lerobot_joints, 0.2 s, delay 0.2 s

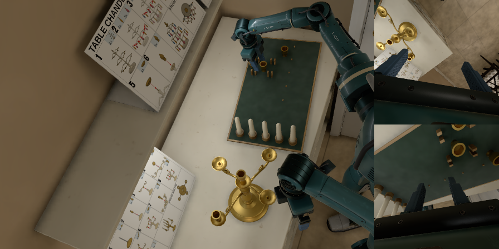R joints 74 91 -94 67 -77 87 16, 276 -638 153, -20 18 -96, -66 -75 0, 48. L joints 153 21 -120 78 -35 103 -133, 398 122 582, 0 0 -100, 0 100 0, 110. Torso joints 495. Base. Camera 525 443 1626, 7 -52 -85, -95 22 -21
{"right_j1.pos": 74.0, "right_j2.pos": 90.6, "right_j3.pos": -93.8, "right_j4.pos": 67.3, "right_j5.pos": -77.3, "right_j6.pos": 86.8, "right_j7.pos": 16.2, "right_grip.pos": 43, "left_j1.pos": 153.0, "left_j2.pos": 21.5, "left_j3.pos": -120.2, "left_j4.pos": 78.5, "left_j5.pos": -34.8, "left_j6.pos": 102.5, "left_j7.pos": -132.8, "left_grip.pos": 100, "t1.pos": 495.1, "forward.pos": 0.0, "left.pos": 0.0, "turn_left.pos": 0.0}

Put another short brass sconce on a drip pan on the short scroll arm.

{"right_j1.pos": 69.5, "right_j2.pos": 80.7, "right_j3.pos": -102.8, "right_j4.pos": 42.6, "right_j5.pos": -68.7, "right_j6.pos": 80.9, "right_j7.pos": -6.0, "right_grip.pos": 43, "left_j1.pos": 153.0, "left_j2.pos": 21.5, "left_j3.pos": -120.2, "left_j4.pos": 78.6, "left_j5.pos": -34.8, "left_j6.pos": 102.4, "left_j7.pos": -132.8, "left_grip.pos": 100, "t1.pos": 495.8, "forward.pos": -0.1, "left.pos": 0.0, "turn_left.pos": 0.0}
